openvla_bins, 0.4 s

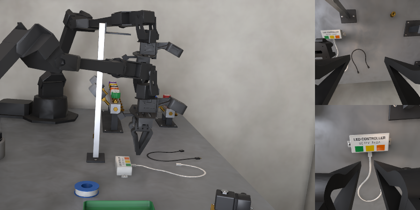R -48 114 956, -8 98 20, -17 -21 96, 24. L -49 -49 1085, -8 97 23, -6 -24 97, 66. Camera 361, 8 -98 -19

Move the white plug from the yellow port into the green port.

127 131 130 127 128 127 94 128 128 128 128 128 128 255
